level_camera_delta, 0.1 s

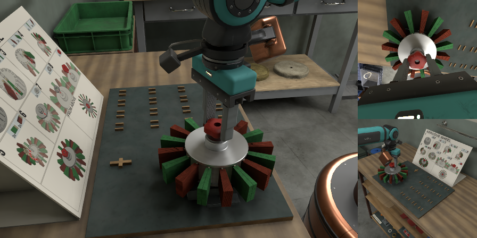R 64 310 426, 0 100 0, -47 0 88, 44. Camera 441, -1 57 82, 100 1 0

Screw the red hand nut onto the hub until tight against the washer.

R500500500500502500490
